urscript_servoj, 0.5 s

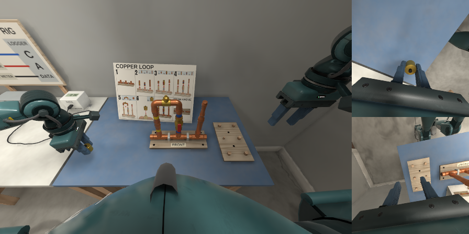R joints 103 83 -84 124 -76 104 -136, 327 -348 235, -1 2 -100, 2 100 2, 52. L joints 92 76 -100 125 -94 83 -30, 355 311 105, 1 0 -100, -98 -18 -1, 26. Torso joints 372. Base. Head -4 46. Camera 109 -5 501, 69 -5 -72, -7 -100 0
servoj([1.7967, 1.4516, -1.4624, 2.1702, -1.3300, 1.8238, -2.3712]) # right
rq_move(135) # right
servoj([1.6125, 1.3217, -1.7420, 2.1855, -1.6437, 1.4566, -0.5179]) # left
rq_move(196) # left
set_torso([0.372])
set_base([0.000, 0.000, 0.0000])
set_head([-0.0690, 0.8034])

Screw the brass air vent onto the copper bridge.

servoj([1.7981, 1.4519, -1.4613, 2.1695, -1.3285, 1.8250, -2.3718]) # right
servoj([1.7703, 0.9891, -1.6374, 2.1323, -1.4325, 1.6017, 0.0557]) # left
rq_move(255) # left
set_base([0.000, 0.000, 0.0002])
set_head([-0.0704, 0.8031])
